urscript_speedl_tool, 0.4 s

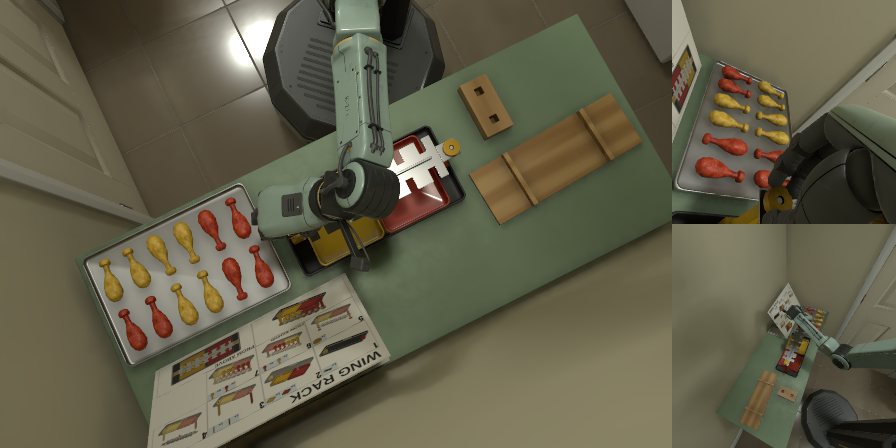R -92 1013 113, 0 100 0, -100 0 -3, 21, tips 19 36 149, 31 76 150, 7 77 150, -14 51 67. Base. Camera 2028, -1 99 12, 100 1 0

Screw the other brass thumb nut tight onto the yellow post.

speedl(in_tool([0.000, 0.002, 0.002, 0.00, 0.00, -0.87]), a=5)
rq_move(202)
set_thumb([-0.007, -0.023, 0.005])
set_index([0.002, 0.010, 0.002])
set_middle([0.000, 0.014, 0.003])
set_ring([0.000, 0.000, 0.000])
set_base([0.000, 0.000, 0.000])
